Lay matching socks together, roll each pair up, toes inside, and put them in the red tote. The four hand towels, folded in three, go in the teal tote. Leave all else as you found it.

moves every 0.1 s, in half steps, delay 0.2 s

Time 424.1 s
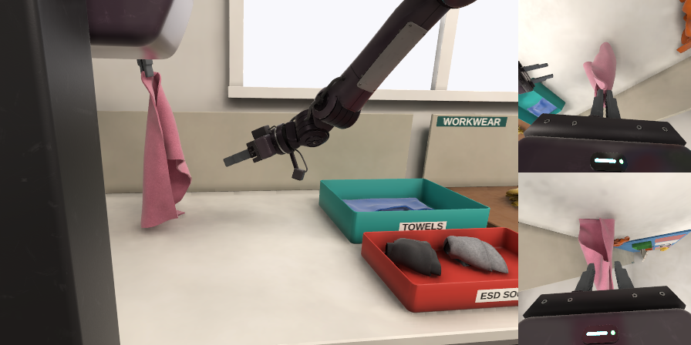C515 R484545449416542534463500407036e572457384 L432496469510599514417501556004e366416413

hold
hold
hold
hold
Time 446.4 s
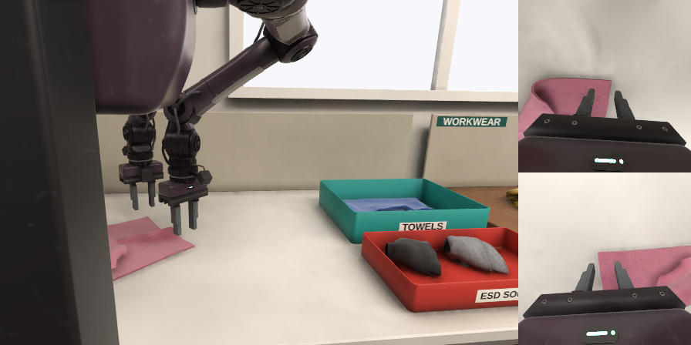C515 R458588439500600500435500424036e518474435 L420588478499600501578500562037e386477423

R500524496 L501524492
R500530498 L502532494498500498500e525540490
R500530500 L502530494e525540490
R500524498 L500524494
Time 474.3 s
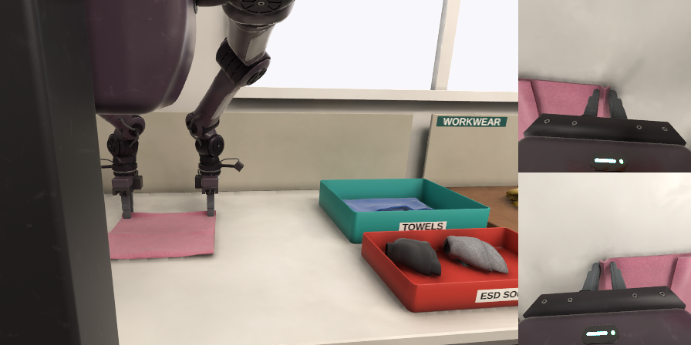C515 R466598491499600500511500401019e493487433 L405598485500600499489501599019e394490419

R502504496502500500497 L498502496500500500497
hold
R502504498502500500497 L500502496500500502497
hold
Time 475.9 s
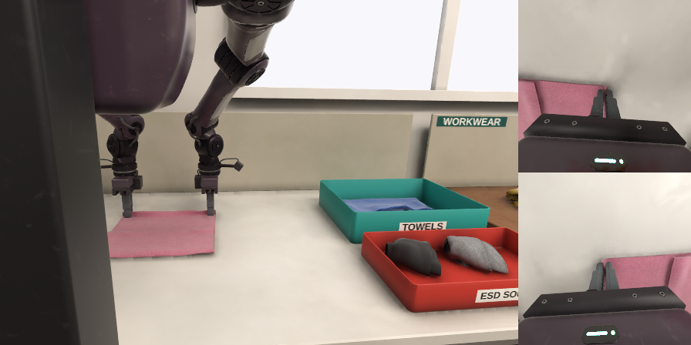C515 R466598491500600500511500401005e492487433 L405598485500600500489500599005e394491419

hold
hold
R502504496500500500490 L498502494500500500490
hold
hold
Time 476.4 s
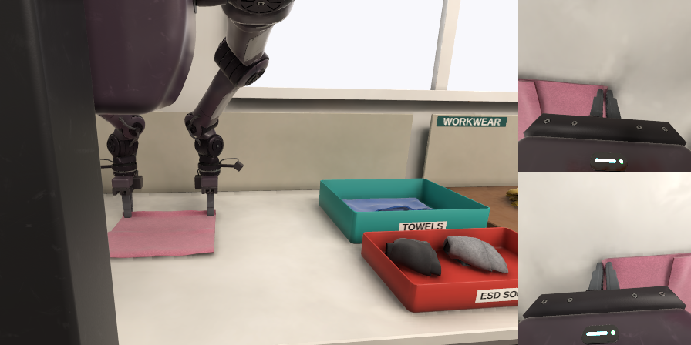C515 R466598491500600500511500401005e492487433 L405598485500600499489501599005e394491419

hold
hold
hold
hold
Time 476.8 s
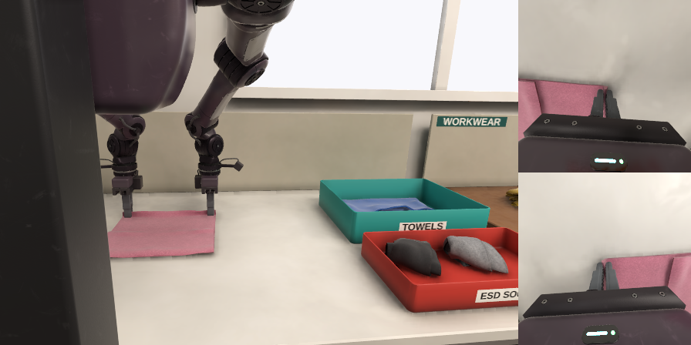C515 R466598491500600500511500401004e492487433 L405598485500600499489501599004e395491419

R502494496502502500500 L497494492502500500500
R502484494504502502500 L497482490504500500500
R503470490506500502500 L497468488506500502500
R503456486508500501500 L499456484508500501500
R502452478508500501500 L500450478510500499500
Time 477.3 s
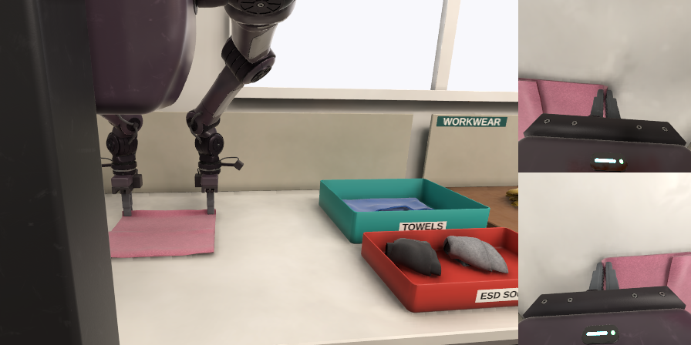C515 R466596491500600502511502401004e496485434 L405596484500600501489499599004e389488420

R502454474506500500500 L502452472508500499500
R502456474508500499500 L502456472508500501500
R504456474510500501500 L502458472510500501500
R505454465512500503500 L503454464512500501500
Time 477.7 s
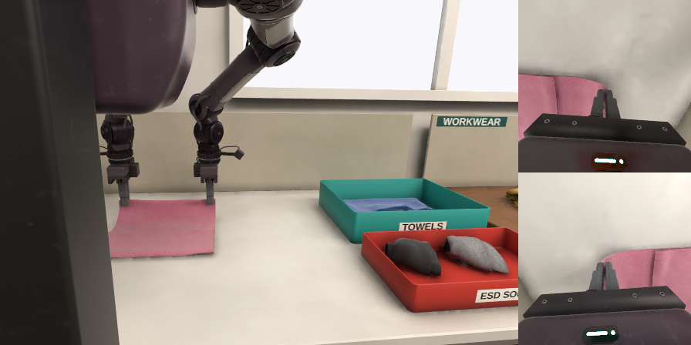C515 R467585486499600509511509401004e512474436 L405584479499600509489491599004e369477421

R505454456514500501500 L505454456514500501500
R504460450514500501500 L506460449516500501500
R504468448514500501500e543480487 L504468446516500501500
R506476445516500501500e537482487 L504476444516502503500
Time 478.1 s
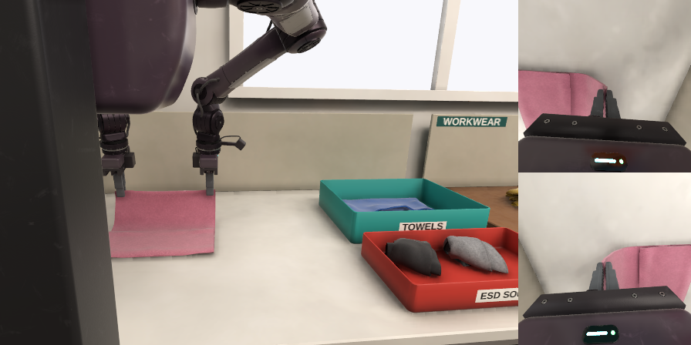C515 R468576479498598518511518402004e522469434 L407576472498598518489482598004e359472418

R506482441518500501500e535488487 L504482444516500503500
R506488441518500503500e531496484 L506488441516500503500
R506492439516500503500 L506492439516500501500
R506502439516500501500 L505502437516500501500
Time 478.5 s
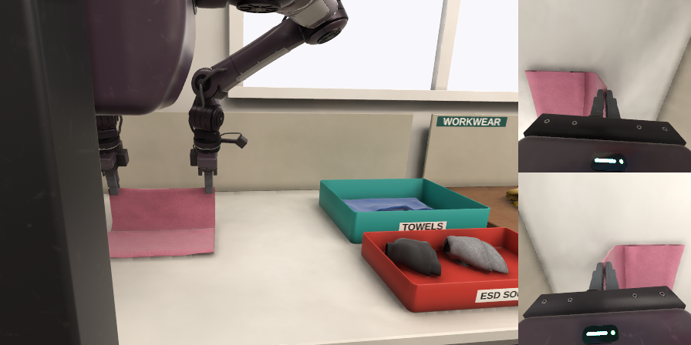C515 R469571467497595530511530405004e532465431 L408571460497595530489470595004e350469413

R506510439516502501500 L506512439516500503500
R506516441518500501500 L506516443518500503500e500516502
R506520447518500501500 L506520445518500501500
R504526450516500503500e513536489 L504526450516500501500
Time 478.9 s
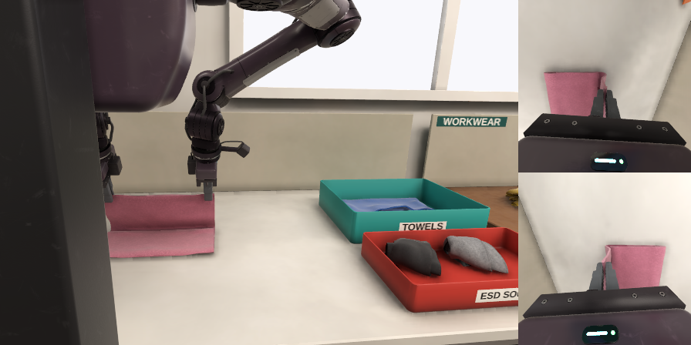C515 R470572454495591541509542410004e537467428 L409572447495591542490458590004e347471411

R503530454514500503500e511540485 L505530454514500503500
R503536458514500501500e513544485 L505534460514500503500
R503540464512500501500e501534492 L503538464512500501500
R502540472510500501500e484518507 L502540472510500501500
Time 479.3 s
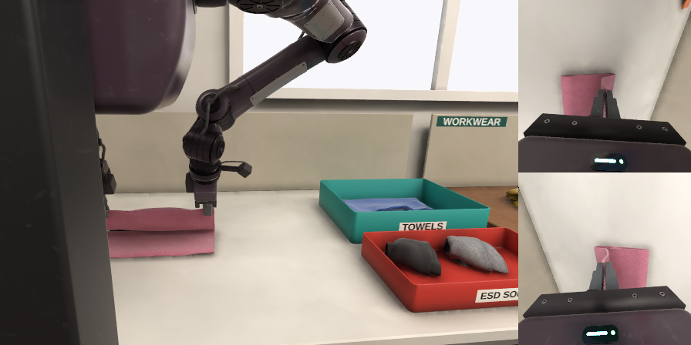C515 R471580443494585553509553416004e541477425 L410579436494585553491447584004e349478411

R501538482508500501500e477512512 L501540480508500499500
R501538486e482518505 L501540486
R501536488502498500500e488522501 L501536488
R499530492e492522499 L501530492
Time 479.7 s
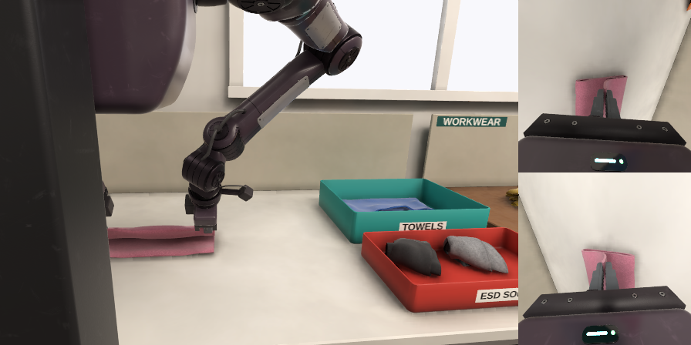C515 R472588438494582557508557418004e538480425 L411587431493582557490442581004e353481413

R500522494e494516498 L500520496
R500510496 L500510496
hold
hold
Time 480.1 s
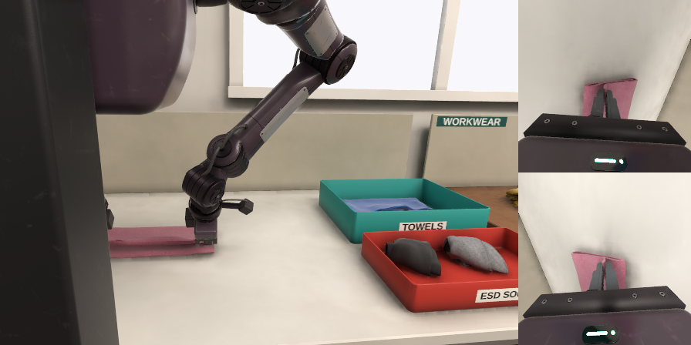C515 R472594437494582557509557419004e536485425 L411593430494582557491442581004e357483414

hold
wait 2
R498500500 L500500502
hold
hold
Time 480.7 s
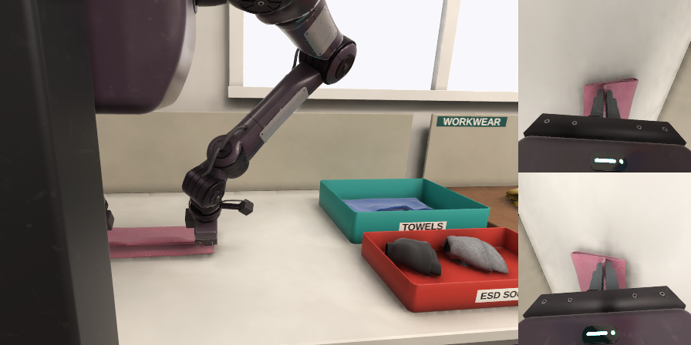C515 R472594437494582557509557419004e536485425 L411594430494582557491442581004e358484415

hold
R500498498500500500518 L500498498500500500518
hold
hold
L500500498
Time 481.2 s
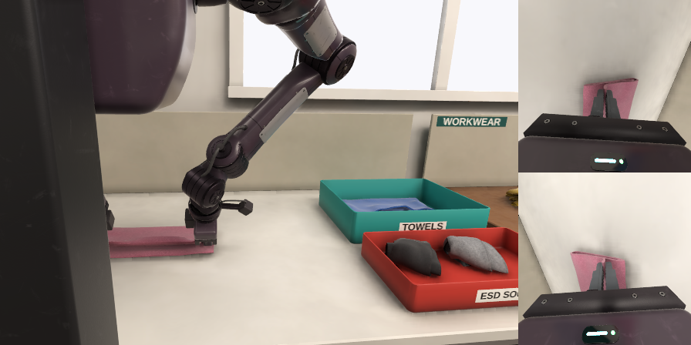C515 R472594437494582557509557419004e536485425 L411594430494582557491443581004e358483415

hold
hold
hold
hold
R499498492 L499498492
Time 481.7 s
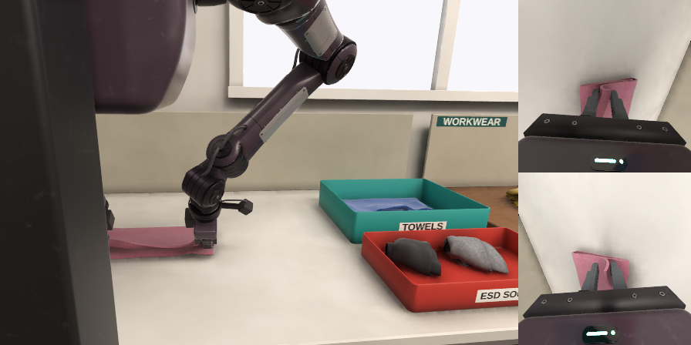C515 R472594437494582557509557419022e536485425 L411594431494582557491442581022e358484415

R501496486498500500500e515508489 L501496486498502500500
R503490480496500500500e528512478 L501488480496502500500
R502480478494500498500e534510473 L502478478494500500500
R500470474486500499500 L504470478486500499500
R500462478480500499500 L502464478480500497500
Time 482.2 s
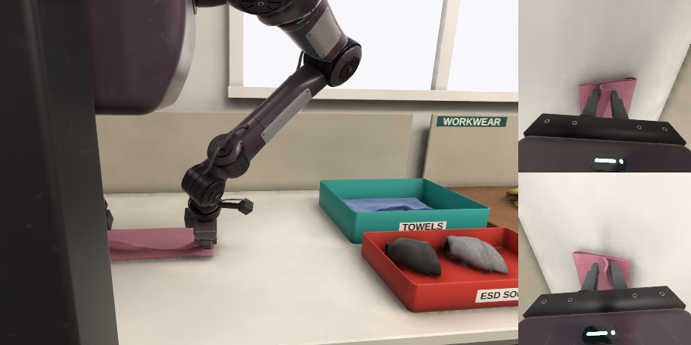C515 R472592434494583555509555417022e541486422 L411592427494583555491444583022e355484413

R503464484482500497500 L499464484482500499500
R503470490488500497500 L499470490486500501500
R502482496494500498500 L500482496
hold
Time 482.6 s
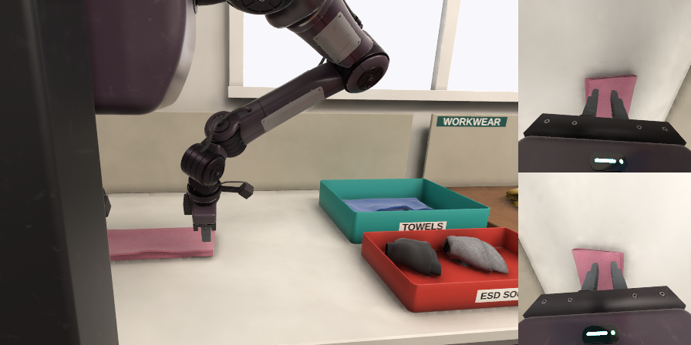C515 R472585430494589545510545411022e549489414 L412585424495589545491454589022e349484410

hold
hold
R500496500496508502540 L500496500498492496540
R498494504492516505500 L498492504494484494500
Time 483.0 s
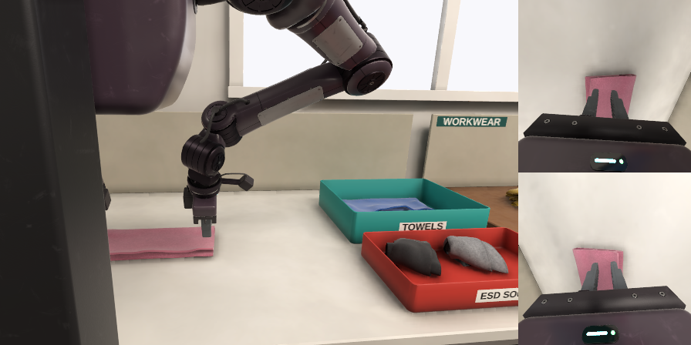C515 R473583430495590543510543410022e549490413 L412583424495590542491457590022e349483409

R499492508490522505500 L497490508491478491500
R499490512488528507500 L497490510489472489500
R499490512487532509500 L497492512489468489500
R501490512485534509500 L499492512489468489500
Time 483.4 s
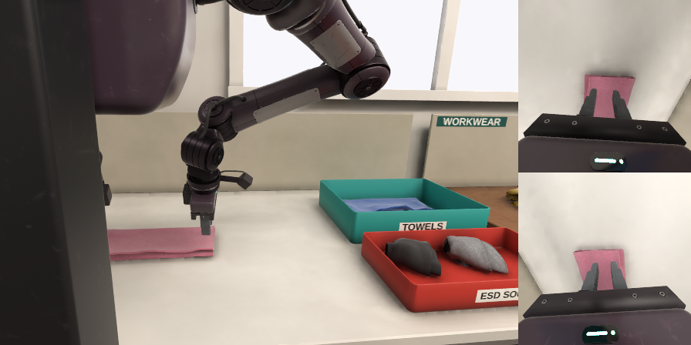C515 R473582431497592539499539408022e548492413 L412582425495592538480462590036e347484408

R501492512484532507500 L499492512487468489500
R499494512486532507500 L499494512487468489500
R497496510487532509500 L499496510487468489500
R497496510487532509500 L499496510489468489500e492498497
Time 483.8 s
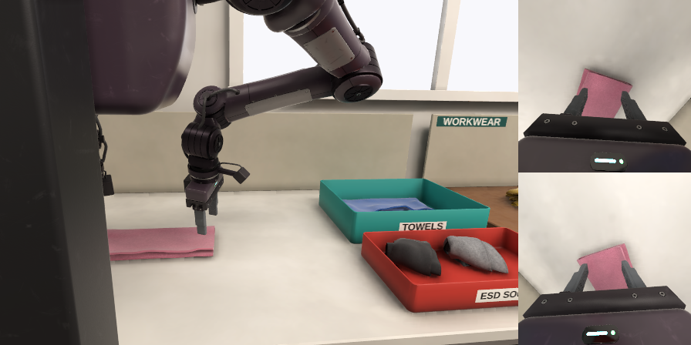C515 R473580435499596528474527407062e546494414 L411580428495596528455473585062e346484407

R497496510487532509500 L499498508489468489500e494498496
R497498508487532509500 L501498510489468487500e494500494
R499498508487532509500 L501498508489468489500
R499498510486532507500 L501498508489468489500
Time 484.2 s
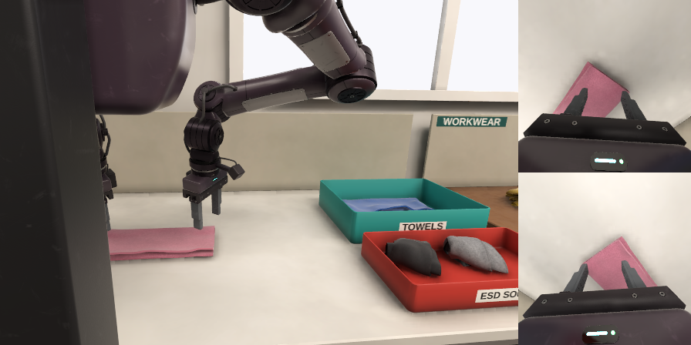C515 R472580438498598517447513416062e545494415 L411580431498598517431486571062e344484405

R497502508488532507500 L501502508489468489500
R495504508491532509500 L501504510491466491500
R497506508493534509500 L501506510493466490500
R497506508490534507500 L503508508493466490500
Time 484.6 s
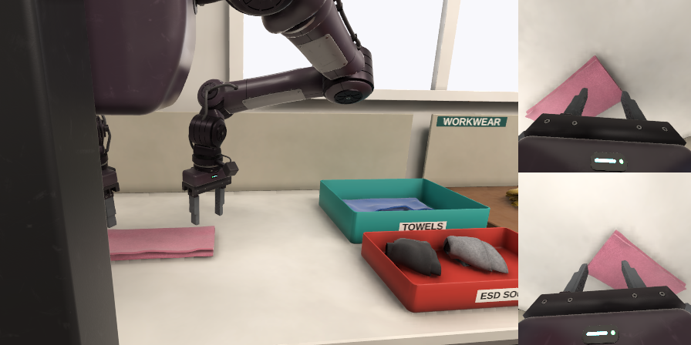C515 R471580440496599509430504429062e544495415 L411580433503599510416497555062e343485404

R497508508490534507500 L503508508493466492500
R495512508490534507500 L503510508491466491500
R494514506491534509500e496504500 L503514510493466490500
R494514506493534509500 L503516508493466490500
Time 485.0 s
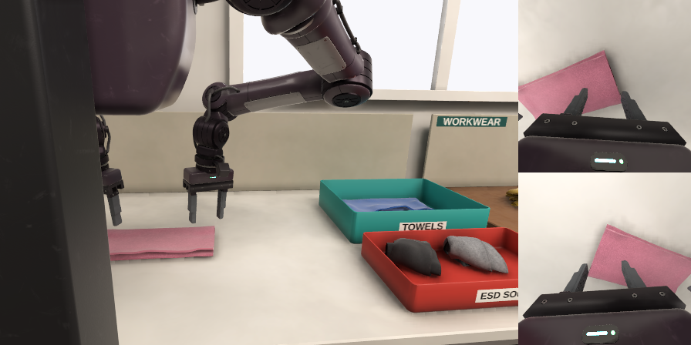C515 R470582442492600504414495449062e544496415 L412582435508600506405505531062e342488403

R495516508492534507500 L502516506493466490500e502510496
R494516506490532507500 L502516506493468490500
R494514504492526507500 L502514504493474492500
R496510502496518504500 L502510504496482494500
